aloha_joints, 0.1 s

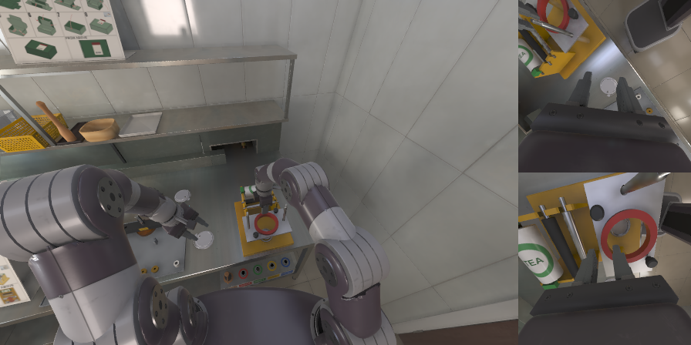R joints -22 32 34 68 0 46 -82, 491 -19 207, 0 0 -100, -97 -24 0, 30. L joints 24 -5 30 122 34 40 0, 329 220 302, 13 -34 -93, -76 57 -31, 46. Torso joints 856. Base. Camera 25 2 886, 72 0 -69, 0 -100 0
[0.419, -0.091, 0.520, 2.128, 0.599, 0.699, -0.007, 0.49, -0.378, 0.562, 0.601, 1.179, -0.004, 0.804, -1.433, 0.32, 0.856, 0.000, 0.000, 0.000]

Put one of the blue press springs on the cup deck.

[0.504, -0.085, 0.534, 2.130, 0.759, 0.732, -0.484, 0.49, -0.378, 0.556, 0.599, 1.181, -0.005, 0.810, -1.432, 0.32, 0.853, 0.000, 0.000, 0.000]
